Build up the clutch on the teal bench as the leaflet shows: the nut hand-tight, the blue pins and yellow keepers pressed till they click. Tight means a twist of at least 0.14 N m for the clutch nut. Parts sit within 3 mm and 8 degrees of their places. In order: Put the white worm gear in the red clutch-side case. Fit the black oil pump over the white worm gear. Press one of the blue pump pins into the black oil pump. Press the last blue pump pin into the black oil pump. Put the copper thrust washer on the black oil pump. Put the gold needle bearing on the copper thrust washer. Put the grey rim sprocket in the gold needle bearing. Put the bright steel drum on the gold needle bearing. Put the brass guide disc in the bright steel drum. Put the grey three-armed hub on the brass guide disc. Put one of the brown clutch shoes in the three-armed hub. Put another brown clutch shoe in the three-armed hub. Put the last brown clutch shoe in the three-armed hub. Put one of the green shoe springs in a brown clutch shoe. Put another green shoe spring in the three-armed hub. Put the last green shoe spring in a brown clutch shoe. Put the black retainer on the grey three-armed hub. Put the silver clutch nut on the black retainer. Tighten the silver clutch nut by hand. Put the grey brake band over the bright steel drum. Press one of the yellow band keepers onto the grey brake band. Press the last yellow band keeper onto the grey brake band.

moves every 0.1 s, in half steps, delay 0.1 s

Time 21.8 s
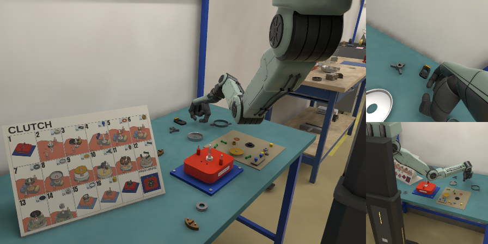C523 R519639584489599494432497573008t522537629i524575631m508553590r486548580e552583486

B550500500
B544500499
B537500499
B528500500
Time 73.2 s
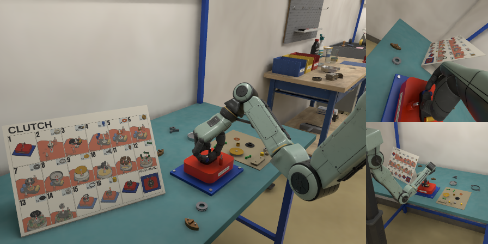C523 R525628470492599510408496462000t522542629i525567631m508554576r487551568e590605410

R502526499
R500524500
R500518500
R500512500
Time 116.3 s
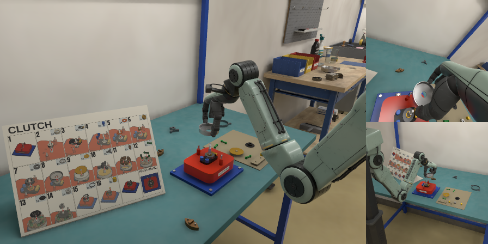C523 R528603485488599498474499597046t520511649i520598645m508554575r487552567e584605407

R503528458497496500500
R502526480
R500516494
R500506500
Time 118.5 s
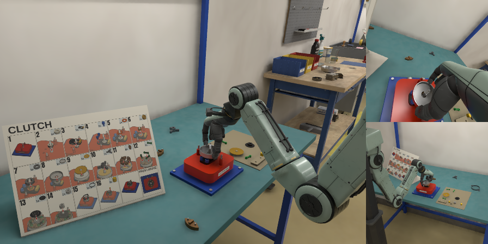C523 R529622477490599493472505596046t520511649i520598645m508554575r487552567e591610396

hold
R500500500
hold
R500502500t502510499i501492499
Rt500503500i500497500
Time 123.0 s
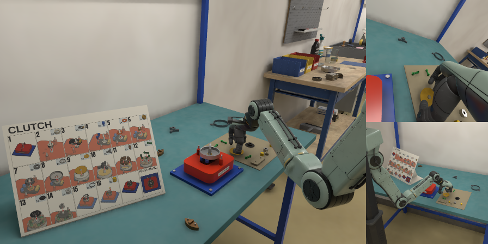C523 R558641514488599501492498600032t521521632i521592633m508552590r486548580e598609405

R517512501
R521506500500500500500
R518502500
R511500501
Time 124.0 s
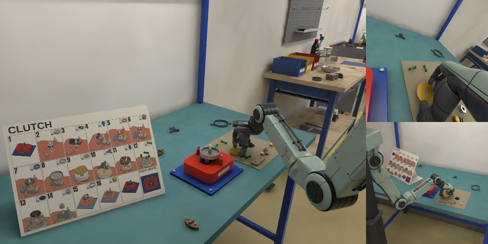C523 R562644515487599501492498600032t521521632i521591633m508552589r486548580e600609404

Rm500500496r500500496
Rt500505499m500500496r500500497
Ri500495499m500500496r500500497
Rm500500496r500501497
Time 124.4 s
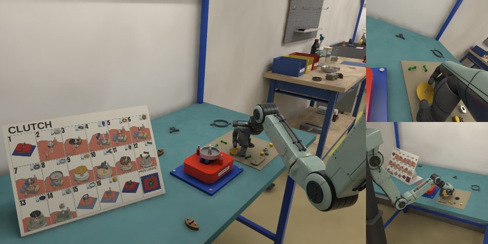C523 R562644515487599501492498600031t522522631i522591633m508552583r486548574e600609404

Rm500500496r500501497
R500500500
R500486500m500500497r500501497
R497468497
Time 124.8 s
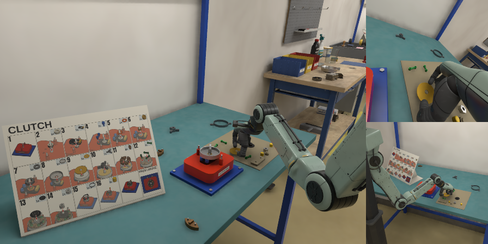C523 R562644515487599501492498600031t521522631i521591633m508553579r486549571e600609404

R485448486t500504499i500496499m500501498r500501497
R474434472
R460430453m500501501r500500501
R446434441
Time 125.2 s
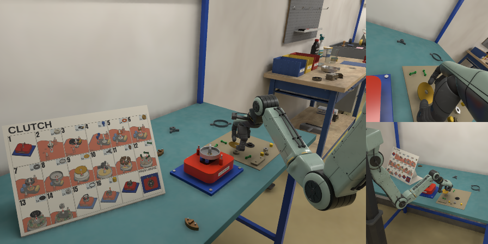C523 R558631510487599502492497600031t521522631i521591633m508553577r486551568e598609404

R441440435
R440442433
R440442433
R441442435
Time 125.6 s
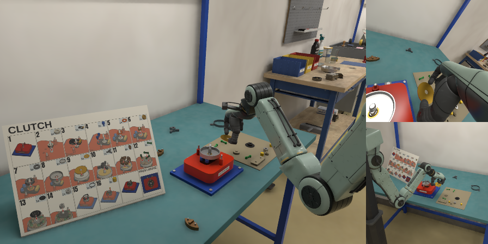C523 R545618495487599502492497600031t521522631i521591633m508554578r486550570e593609401

R444448438
R448460442
R453490448
R461516457
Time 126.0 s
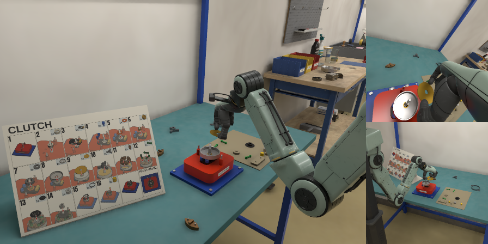C523 R534608482487599502492497600031t521522631i521591633m508554578r486550570e588609398

R477526473
R491524489
R496514498
R500504500
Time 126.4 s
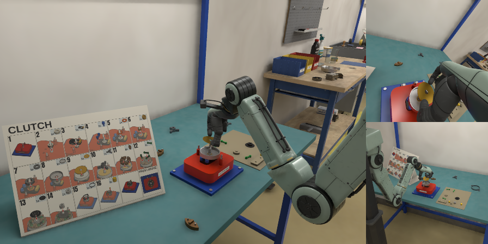C523 R529613477488599501492498600031t521522631i521591633m508554578r486550570e588610395

hold
hold
hold
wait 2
R499500498500500494500
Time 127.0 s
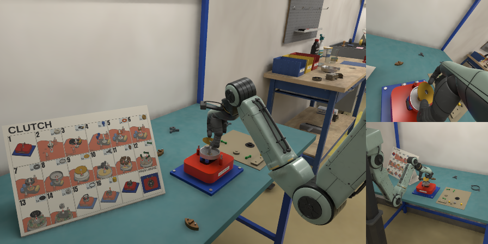C523 R529613477487599501492498600031t521522631i521591633m508554578r486550570e589610395

R497500500501500492500
R497498500502500490500
R498498501502500487500
R497498500502500487500
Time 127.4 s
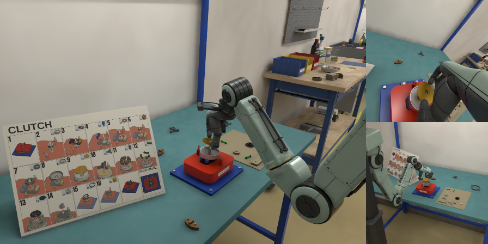C523 R529614477493600502492498600031t521522631i521591633m508554578r486550570e587609395

R499500498501500489500
R499500498502500490500
R497500500502500493500
hold
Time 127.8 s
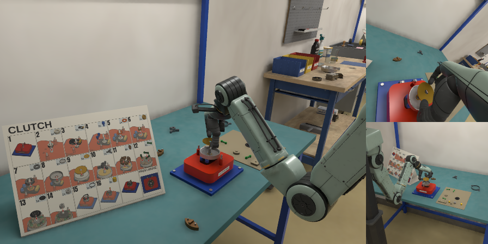C523 R529613477502600504492497600031t521522631i521591633m508554578r486550570e584609396

hold
hold
hold
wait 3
R500510500
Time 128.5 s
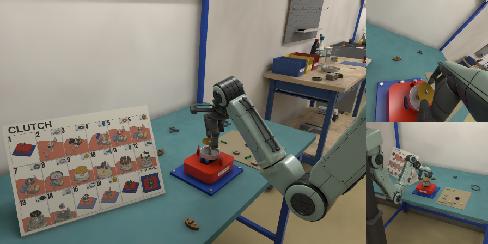C523 R529614477503600504492497600031t521522631i521591633m508554578r486550570e584608396

R502520499
R502530499
R500534500
R500528500
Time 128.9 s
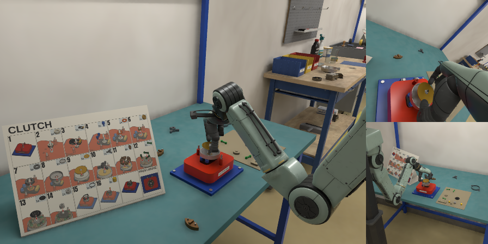C523 R529619477503600504492497600031t521522631i521591633m508554578r486550570e585609395

R500518500
R500510500
hold
hold
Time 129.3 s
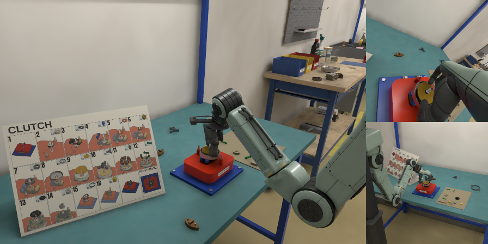C523 R529622477503600504492497600031t521522631i521591633m508554578r486550570e587610393

hold
Rt500502500i500498500
Rt501500500i500499500
Rt500499501i500501501
Rt499499502i500501502
Rt499498504i499502503
Rt499498503i499502502m500499505r500499505
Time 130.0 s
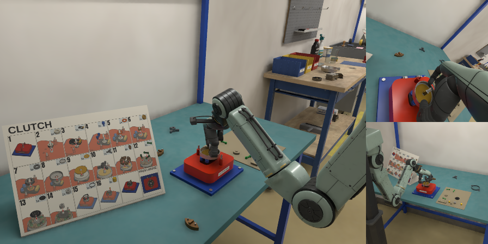C523 R529622477503600504492497600033t521521633i521592635m508554578r486550570e587610393

Rt498498502m500499506r500499506
Rm500499506r500499505
Rt498498501i500502501
Rt498497501m500500501
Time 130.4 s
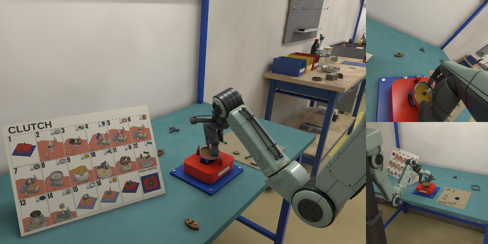C523 R529622477503600504492496600033t519521635i521592636m508552585r486549576e587610393

Rt499497501
R502492499t500496501
R502472499i499502501
R500454500t503503493i501497494m500500505r500499504
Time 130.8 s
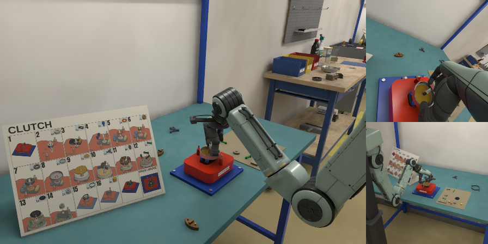C523 R529621477503600504492497600035t518519636i521594637m508553585r486549576e587610393

R500446500t504508493i502493493
R498452501t503511494i502490494
R498470501t500502500i500500501
R500484500t500501499i500499499m500500498r500501499
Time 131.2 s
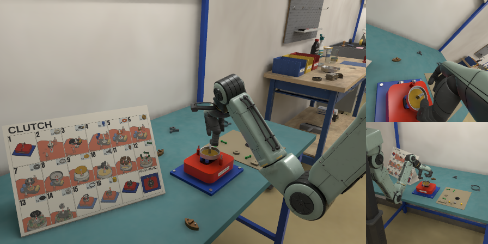C523 R529611477503600504492496600026t522525629i522587631m508552590r486548579e583608397

Rt500497500i500497500m500500499r500501500
Rt500501499i500498499m500500501
Rt500504500i500497500m500500501r500500501
Ri500497500
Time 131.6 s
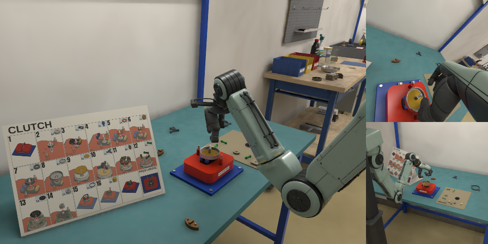C523 R529609476503600504492496600024t522525629i522585631m508552589r486549579e582607398

Rt500504500
Rt500500499i500498499 B501500497
Rt501502499i501496499m500500497r500500497 B503500490
Rt501500500i500499500m500499500r500499500 B505500481
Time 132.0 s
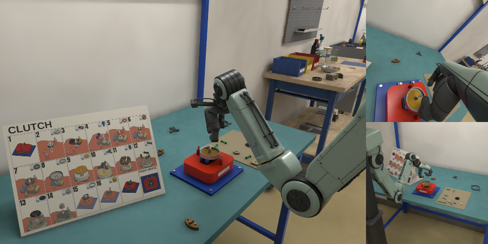C523 R530609477503600504493496600019t522529628i523582630m508552590r486549580e582607399

Ri500499500m500500501 B507500474
R503500503t500501500i500502500 B509500467
B511500461
Rr500501500 B513499455
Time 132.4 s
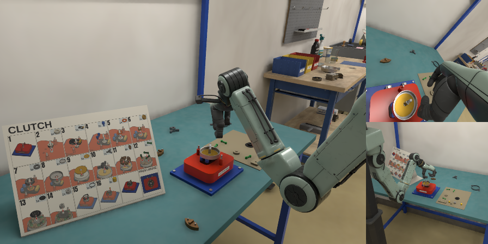C523 R538609488503600504501496600017t523531628i523581630m508552590r487548580e583607406

B514499449
B515499445
R501500502 B517499441
B518499438
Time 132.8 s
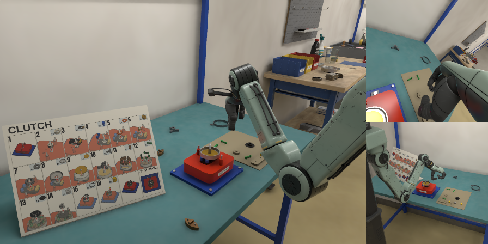C523 R556609504504600503518497598017t523532628i523582630m508552590r486549580e587607417

B518499436
B518499435
B518499435
B518499435
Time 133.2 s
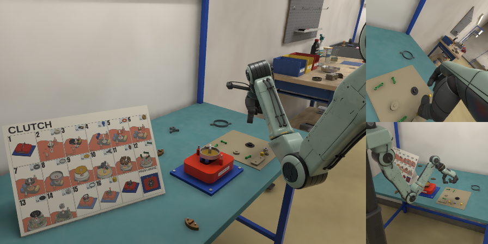C523 R580609521504600502537497593017t523532628i523582630m508552590r486549580e593607429

B518499436
B517499440
B516499443
B515499447
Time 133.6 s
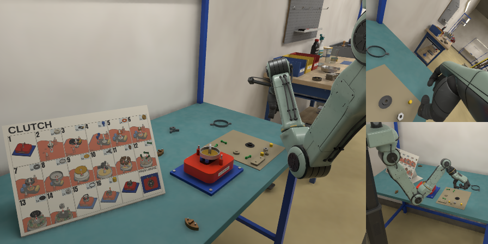C523 R604609531504600501552497585017t523532628i523582630m508552590r486549580e600607437

B513499452
B512499458
B510499464
R497500500 B508499471
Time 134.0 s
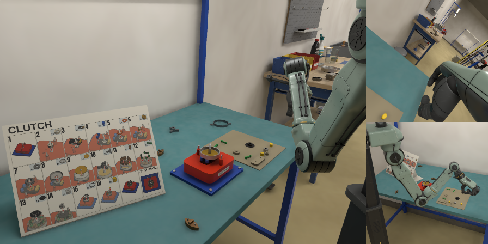C523 R626609537505600500565497576017t523532628i523582630m508552590r486549580e607607444

B506499478
B504500486
B502500493
hold
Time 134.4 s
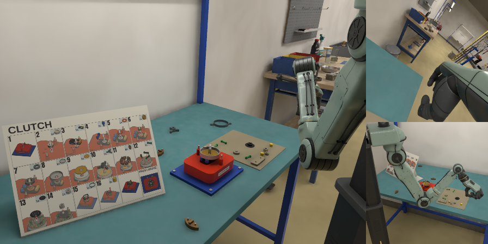C523 R636609538505600500570497571017t523532628i523582630m508552590r486549580e611607447

hold
R481504503500496500500
R460508508501494502500
R431512515501490502500
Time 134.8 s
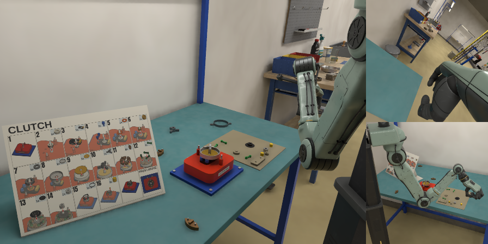C523 R634609539504600500569497573017t523532628i523582630m508552590r486549580e610607447

R408516519501484502500
R398520522503482503500
R396522523503482503500
R396520520501482504500
